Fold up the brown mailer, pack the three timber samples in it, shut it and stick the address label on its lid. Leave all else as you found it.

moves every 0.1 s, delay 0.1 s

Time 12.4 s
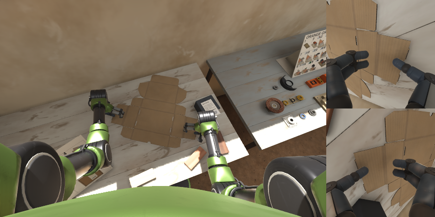C564 R546738330453588510414452518049t500466630i512532631m488532631e555656243 L424738357547588490414548518048t500533629i512468631m488468631e436649280

R519512516500500499500 L484512514
R509508508
R504503502
hold
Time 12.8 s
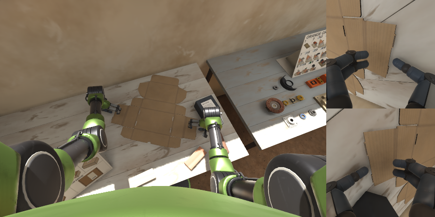C564 R549740333454588509414453518049t500466630i512532631m488532631e555656249 L421740360546588490414547518048t500533629i512468631m488468631e433646287

hold
hold
R493504501 L508503499
R487507503 L515507498
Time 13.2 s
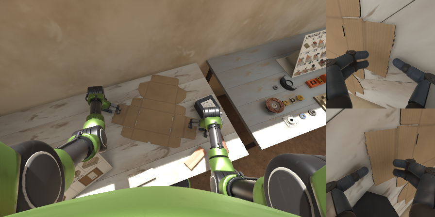C564 R548741334454588510414453518049t500466630i512532631m488532631e555656249 L422741360546588490414547518048t500533629i512468631m488468631e433646287

R485507503 L518507497
R488504502 L515504497
R490501501 L512501496
R490501501t500501501 L511502496
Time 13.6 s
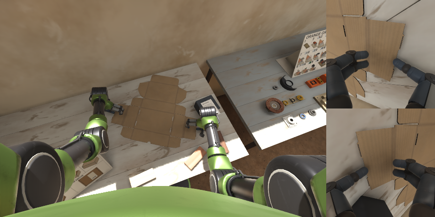C564 R545742335455589510413454518051t500464629i512532631m488532631e555656251 L425742360545589491413546518050t500535629i512468631m488468631e435647287

hold
Rt500505501 L508503496t500495501
R493500501t500507500 L508500496
R492497501t500508500 L509497496t500493500
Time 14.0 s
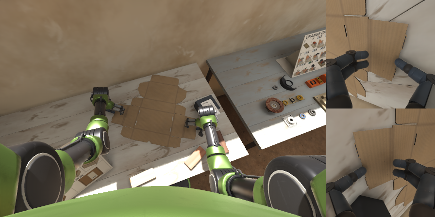C564 R544741336456589509413455518053t500462630i512532631m488532631e555656252 L426741360544589491413545518053t500538630i512468631m488468631e435647286

R491492501 L511493496t500491500
R490488501t500511499 L512489495t500489499
R489484501t500514497 L513485495t500486497
R487482501t500517496 L514484494t500483496
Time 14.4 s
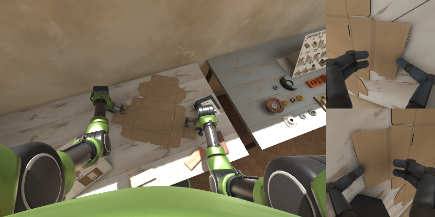C564 R543737335456589509412455519058t500457633i512532631m488532631e555656250 L427737359544589491412545518057t500543633i512468631m488468631e436649282

R484482502t500519495 L517484493t500481494
R481483503t500521494 L520486492t500479493
R482489503t500522493 L519493493t500479493
Rt500522492 Lt500480494
